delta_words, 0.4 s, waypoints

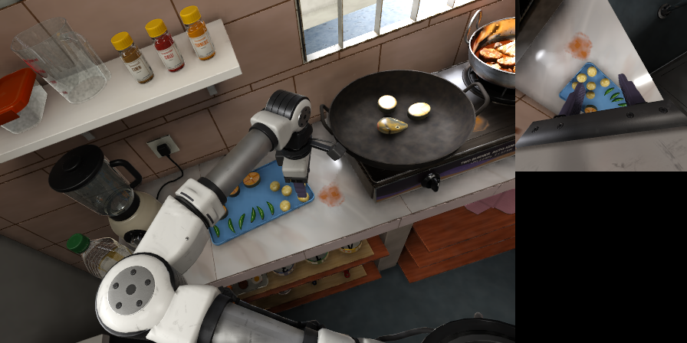R -29 580 393, 1 100 0, -20 0 -98, 61. Base. Camera 1382, -19 78 59, 97 24 0

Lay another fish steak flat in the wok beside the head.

R left 79 down 60 away 18 ccw 17 B500500500
